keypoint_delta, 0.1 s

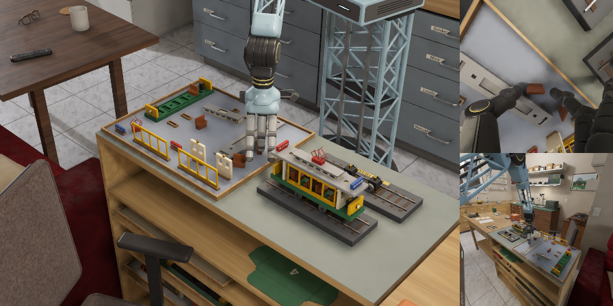R 73 1042 1569, -1 100 -4, -7 -4 -100, 54, tips 0 -40 176, 30 124 157, 0 37 178, -30 124 157. Camera 1957, -1 57 82, 100 2 0

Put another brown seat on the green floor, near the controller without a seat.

R499509500499500490501501509t500505500i500500500m500495500r500500500
